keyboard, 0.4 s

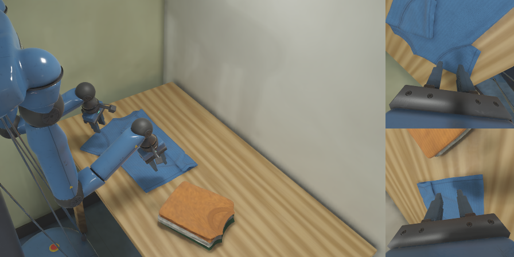R -64 1107 1114, 26 95 19, -76 32 -57, 35. L -332 1105 1324, 10 96 26, -30 28 -91, 34. Base. Camera 2016, 4 64 77, 100 -6 0

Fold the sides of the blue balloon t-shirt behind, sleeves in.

R> a30 f20 s24 k5 j7 z3 L> a35 f21 s28 k6 j1 z3
